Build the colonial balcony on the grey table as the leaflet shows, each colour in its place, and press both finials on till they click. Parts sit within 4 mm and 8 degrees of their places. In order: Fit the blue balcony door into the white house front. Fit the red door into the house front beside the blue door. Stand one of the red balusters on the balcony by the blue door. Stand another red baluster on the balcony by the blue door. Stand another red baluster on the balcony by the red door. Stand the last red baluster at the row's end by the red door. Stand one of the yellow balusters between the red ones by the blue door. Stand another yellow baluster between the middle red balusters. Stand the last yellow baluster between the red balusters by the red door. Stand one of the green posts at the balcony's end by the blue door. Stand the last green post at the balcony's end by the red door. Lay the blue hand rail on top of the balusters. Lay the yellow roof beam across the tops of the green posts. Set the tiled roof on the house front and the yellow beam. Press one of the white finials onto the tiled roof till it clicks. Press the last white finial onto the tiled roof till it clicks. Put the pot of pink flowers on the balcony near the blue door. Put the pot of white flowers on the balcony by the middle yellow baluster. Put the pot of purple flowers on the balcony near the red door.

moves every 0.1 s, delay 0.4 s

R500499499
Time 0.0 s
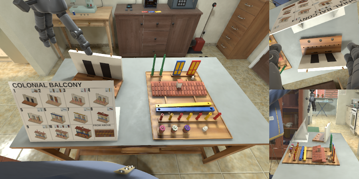C549 R437557353500600500407500538152t500408677i515590678m485590678e542468323

hold
Re501500503
R500500498e502498504
Re502496506
Re502495507
Re502494508
Re503493508
Re503492509
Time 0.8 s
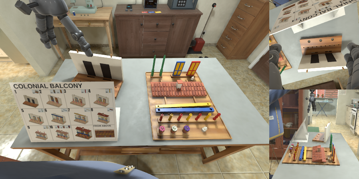C549 R437560353500600500407501538152t500408677i515590678m485590678e542469324

Re502492509
R500499499e502492509
R500499499e502492508
Re502492508
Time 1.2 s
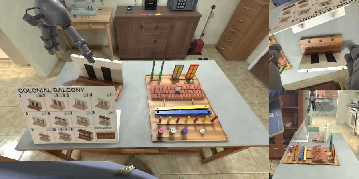C549 R436568352500600500407500538152t500408677i515590678m485590678e542474327

Re502494507
Re502495506
Re501496504
R500497498e501496503
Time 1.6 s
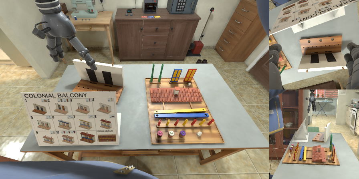C549 R436577353500600500407500538152t500408677i515590678m485590678e543478331

Re501498502
R500498499
hold
hold
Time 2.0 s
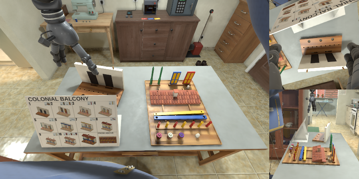C549 R437582352500600500407501538152t500408677i515590678m485590678e543481332

hold
B499501500
B496506500
B492514499
B487523498
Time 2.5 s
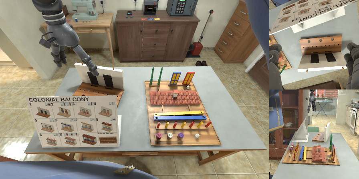C549 R437582353500600500407500538152t500408677i515590678m485590678e543482332

B481531498
B477539498
B473545498
B470551498
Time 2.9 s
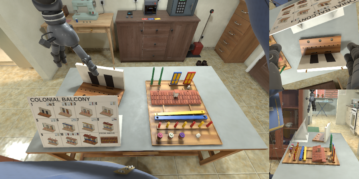C549 R436582352500600500407500538152t500408677i515590678m485590678e540481332

B467555497
B466558497
B464560497
B464561497
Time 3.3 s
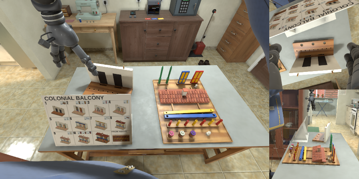C549 R436582352500600500407500538152t500408677i515590678m485590678e539481332

B464561497
B466558497
B467555497
B470550497
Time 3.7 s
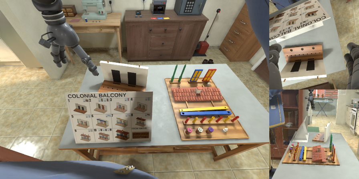C549 R436582352500600500407500538152t500408677i515590678m485590678e539482332

B473545498
B478538498
B482530498
B487522499
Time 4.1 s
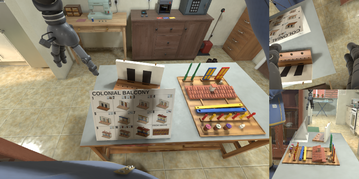C549 R437582353500600500407501538152t500408677i515590678m485590678e541482332

B492513500
hold
hold
hold
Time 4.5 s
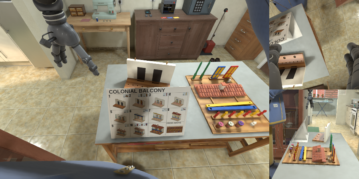C549 R437582353501600500407501538152t500408677i515590678m485590678e543482332

hold
hold
R510502502t500506500i500494500m500494500e510488494
R524506507501499500500t500512500i500488500m500488500e518475486
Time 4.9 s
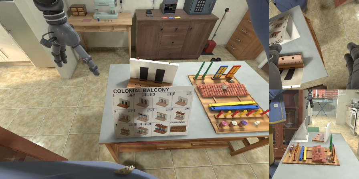C549 R437582353500600500407500538152t500408677i515590678m485590678e543482332

R539509512t500511500i500489500m500489500e529477487
R547512514501498500500t500509499i500490499m500490499e538491495
R551514515501498500500t500507499i500489499m500489499e544502501
R552515516501498500500t500506500i500489500m500489500e546506502
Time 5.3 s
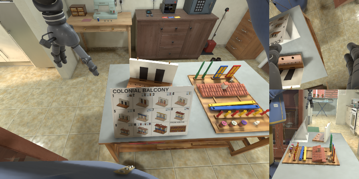C549 R440583354501600500407501538151t500412677i515586679m485586679e546476329

R552515516501498500500t500506500i500488500m500488500e545506501
R551515515501498499500t500507500i500488500m500488500e543506499
R551515515501498499500t500508500i500488500m500488500e541507498
R551515516501498499500t500508500i500488500m500488500e541508497
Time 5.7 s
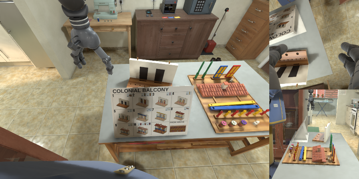C549 R459589360501600502406500535123t500425676i515570678m485570678e563475329

R551514516502498499500t500509500i500488500m500488500e540508496
R551515516t500509500i500490500m500490500e539508495
R551515515501498499500t500510500i500495500m500495500e538508494
R551515516501498499500t500510500i500497500m500497500e537509493
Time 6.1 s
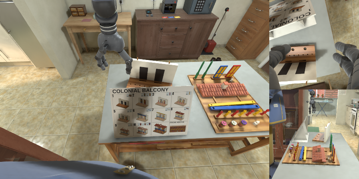C549 R481596367501600503405500532100t500434677i515556678m485556678e581477327

R550514516502498499500t500510500i500498500m500498500e536509491
R550513516502498499500t500501500i500497500m500497500e534508490
R550512516502497499500t500507499i500492499m500492499e533508490
R551511516502497499500t500502500i500499500m500499500e533508489
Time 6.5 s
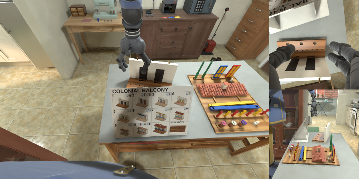C549 R503603374501600504404500529078t500445677i515546678m485546678e597481325

R551510516502497499500t500509499i500496499m500496499e534510488
R552508517503496499500t500501500i500504500m500504500e537516488
R552507517503496499500
R552505516503496499500
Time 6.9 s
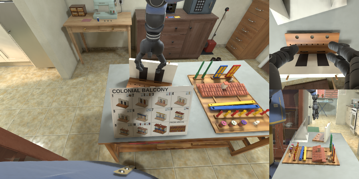C549 R525609381501600507403499526065t500453676i515540678m485540678e611484320

R551504516503495498500
R552503516503495498500e526504483
R551501517504495498500e525503482
R553500517504494498500e525504482
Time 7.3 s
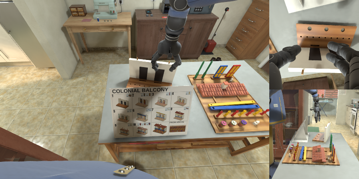C549 R547613389501600510402499520065t500456676i515543678m485543678e626489314

R553500516504494499500e525506482
R552500516504494499500e524507482
R552500516504494498500e521508484
R552499517504494498500e520508485
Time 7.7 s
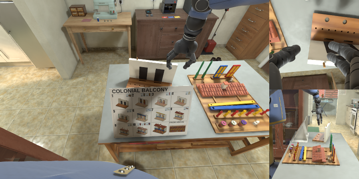C549 R570614396502599514401500512066t500455676i515544678m485544678e637490306

R553499517504494499500e519508485
R552500516504495499500
R552500516504495498500
R551499516504494498500e519517489
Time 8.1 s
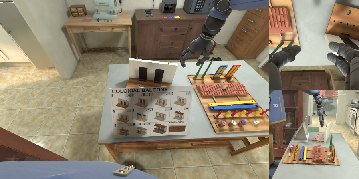C549 R593615404501598519400501503066t500455676i515544678m485544678e646492299

R552500516504494499500e522525490
R553501516504494499500
R554502517504495498500
R552503517504495498500
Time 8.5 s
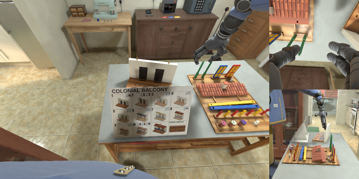C549 R615615411501597524400502494066t500455676i515544678m485544678e653496293

R551505516504495499500
R550508516504495499500
R546515514504496499500e510531504
R540521513503497498500e509537506
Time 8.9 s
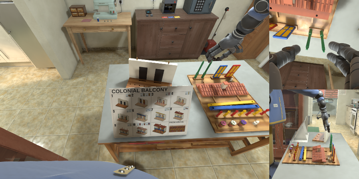C549 R638617419499596528401504486066t500455676i515544678m485544678e659504290

R531526509502498499500
R520525507
R509520503
R501514500501500499500
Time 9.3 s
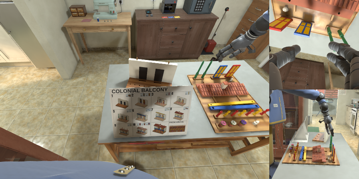C549 R659622425498595532402505479066t500455676i515544678m485544678e663514290

R498507499
hold
hold
hold
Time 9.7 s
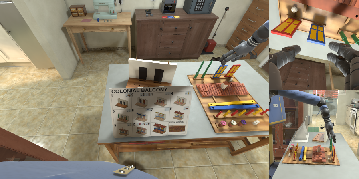C549 R667632428497594533403505477066t500455676i515544678m485544678e663521292

hold
R497498499
R496497499
R497496499
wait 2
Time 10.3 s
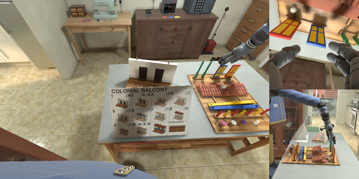C549 R667634428498594534403506477066t500455676i515544678m485544678e664521292

hold
R498505498
R498512497500500499500
R498517497
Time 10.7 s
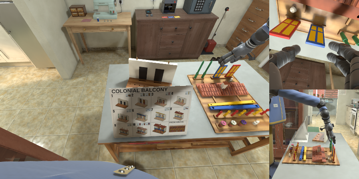C549 R667633428498594534403506477066t500455676i515544678m485544678e664521292

R499517497
R499514498
R499509499500500500500
hold
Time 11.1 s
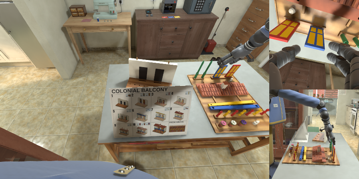C549 R666638427499594533403507477066t500455676i515544678m485544678e664524292

R498500499
hold
hold
Rt500504500i500496500m500496500
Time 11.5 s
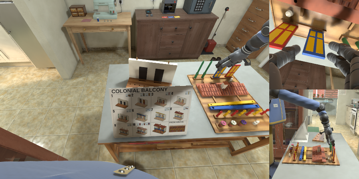C549 R666643427499594533403507477066t500455676i515544678m485544678e665526293

Rt500512500i500489500m500489500
Ri500488500m500488500
Rt500501500i500499500m500499500
Rt500502499i500500499m500498500
Rt500506498i500499499m500496499
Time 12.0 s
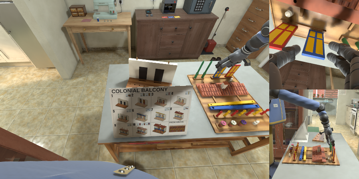C549 R666643427499594533403507477062t500457676i515542678m485542678e665526293

Ri500496500m500494499
R499497500t500507499i500496500m500493499
R499495500i500496500m500492499
R498486499m500491499
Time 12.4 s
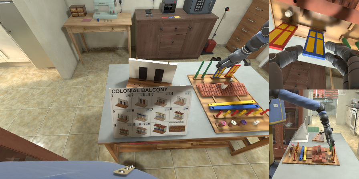C549 R666643427499594533403507477051t500463676i515536677m485537678e665526293

R496477498t500506499i500498500e496489503
R490472495t500507499i500498500m500490498
R482472490
R470476481500501500500
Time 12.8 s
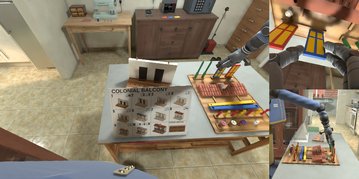C549 R666642427498594533403506477047t500465676i515531677m485538678e665525292

R460478474
R455480471499501500500
R453481471499501500500e503486488
R450482474499501500500e500485492
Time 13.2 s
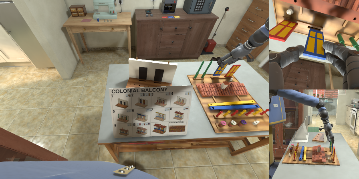C549 R661632424499594534403507477045t500465676i515529677m485538678e666518287

R449484476499502500500
R447485479499502501500
R446488482499502501500
R445489487499502501500e489491512
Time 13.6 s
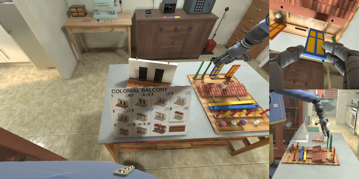C549 R643624412500594534402507479045t500465676i515529677m485538678e668511281

R443490489499502500500e485489517
R441491492499503500500e482491522
R441493494500503500500e480493524
R443495496500503500500e478494526
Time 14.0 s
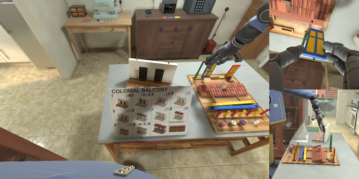C549 R621619404501594534402507483045t500465676i515529677m485538678e666507282

R443495498499503501500e476495528
R442495499499503501500e473495530
R441496499500503500500e470495531
R442497499500503500500e468495531
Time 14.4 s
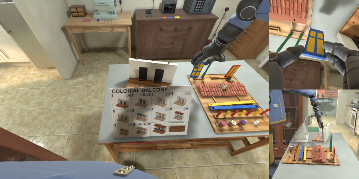C549 R597616401503594534401507487045t500465676i515529677m485538678e657502292

R441497499500503500500e465496531
R442498501500503500500e463499532
R442501503500503500500e461500532
R443504506500503501500e459502532
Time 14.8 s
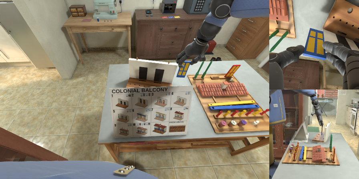C549 R573615401504594533401507492045t500465676i515529677m485538678e644499305

R444507508500503501500
R445511511500502500500
R448515514500502500500e455513531
R451520517e456516529
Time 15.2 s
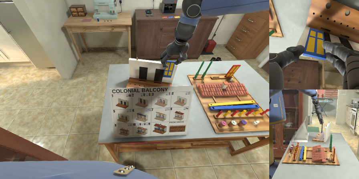C549 R550615402505594533400507497045t500465676i515529677m485538678e627498318

R456522519
R465522517501501500500
R474519513
R485516507
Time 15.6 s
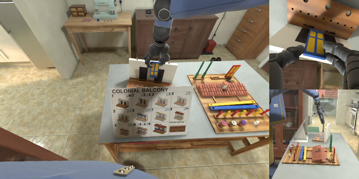C549 R528621407506595532400507500045t500465676i515529677m485538678e608502331

R494513502
R499507500
R499502499
hold
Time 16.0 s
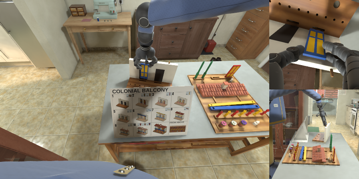C549 R514630414507594532400507501045t500465676i515529677m485538678e597509338

hold
R499499499
hold
R500500499
